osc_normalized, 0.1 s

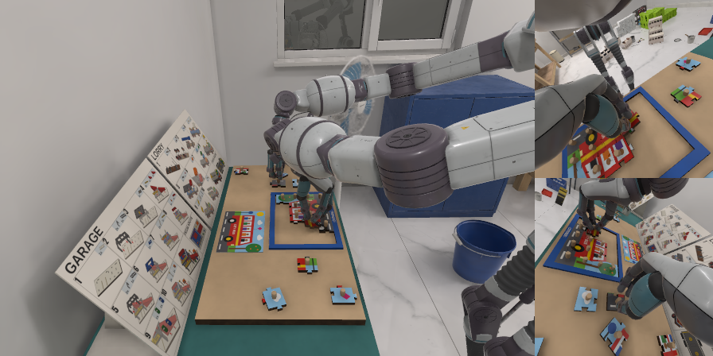R 778 -294 873, 1 3 -100, 26 97 3, 17, tips 21 39 153, 34 77 155, 9 77 155. L 650 -48 866, 8 17 -98, 99 -8 7, 0, tips 22 -46 153, 34 -65 155, 9 -67 155. Base. Camera 648 749 1451, 14 -86 -50, -99 -15 -3

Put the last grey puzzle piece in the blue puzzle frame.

[0.000, -0.002, -0.012, 0.000, 0.000, 0.000, 0.71, 0.000, 0.000, 0.000, 0.000, 0.000, 0.000, 0.000, 0.000, 0.000, 0.000, 0.001, -0.006, 0.007, 0.003, -0.017, 1.00, 0.000, 0.000, 0.000, 0.000, 0.000, 0.000, 0.000, 0.000, 0.000, 0.000, 0.000, 0.000]
